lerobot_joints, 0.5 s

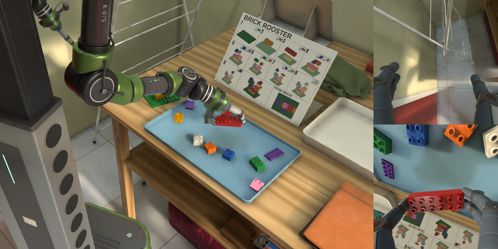R joints 26 -21 92 -70 -46 -65, 349 -460 81, 36 -34 -87, 9 94 -33, 89, tips 0 -53 145, 12 54 147, -12 53 146. L joints 18 -12 110 29 -92 27, 487 281 193, 66 10 -74, -42 -78 -47, 126, tips 0 75 145, 12 -74 147, -12 -74 147. Torso joints 816. Base. Camera -657 -661 951, 71 25 -66, 36 -93 4
{"right_j1.pos": 26.4, "right_j2.pos": -20.7, "right_j3.pos": 92.4, "right_j4.pos": -70.3, "right_j5.pos": -46.0, "right_j6.pos": -65.2, "right_grip.pos": 71, "right_thumb_x.pos": 0.0, "right_thumb_y.pos": -52.7, "right_thumb_z.pos": 145.1, "right_index_x.pos": 11.5, "right_index_y.pos": 53.6, "right_index_z.pos": 146.6, "right_middle_x.pos": -11.5, "right_middle_y.pos": 53.4, "right_middle_z.pos": 146.3, "left_j1.pos": 18.0, "left_j2.pos": -12.0, "left_j3.pos": 109.9, "left_j4.pos": 28.6, "left_j5.pos": -91.5, "left_j6.pos": 27.5, "left_grip.pos": 100, "left_thumb_x.pos": 0.0, "left_thumb_y.pos": 75.2, "left_thumb_z.pos": 145.4, "left_index_x.pos": 11.5, "left_index_y.pos": -74.1, "left_index_z.pos": 146.5, "left_middle_x.pos": -11.5, "left_middle_y.pos": -74.1, "left_middle_z.pos": 146.5, "t1.pos": 816.1, "forward.pos": 0.0, "left.pos": 0.0, "turn_left.pos": 0.0}

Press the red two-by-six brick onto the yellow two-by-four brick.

{"right_j1.pos": 6.6, "right_j2.pos": -18.4, "right_j3.pos": 87.6, "right_j4.pos": -81.6, "right_j5.pos": -40.3, "right_j6.pos": -55.7, "right_grip.pos": 59, "right_thumb_x.pos": 0.0, "right_thumb_y.pos": -20.5, "right_thumb_z.pos": 141.3, "right_index_x.pos": 11.5, "right_index_y.pos": 27.7, "right_index_z.pos": 144.9, "right_middle_x.pos": -11.5, "right_middle_y.pos": 24.4, "right_middle_z.pos": 144.4, "left_j1.pos": 18.0, "left_j2.pos": -12.0, "left_j3.pos": 109.9, "left_j4.pos": 28.6, "left_j5.pos": -91.5, "left_j6.pos": 27.4, "left_grip.pos": 100, "left_thumb_x.pos": 0.0, "left_thumb_y.pos": 75.2, "left_thumb_z.pos": 145.4, "left_index_x.pos": 11.5, "left_index_y.pos": -74.1, "left_index_z.pos": 146.5, "left_middle_x.pos": -11.5, "left_middle_y.pos": -74.1, "left_middle_z.pos": 146.5, "t1.pos": 816.1, "forward.pos": 0.1, "left.pos": -0.2, "turn_left.pos": 0.0}
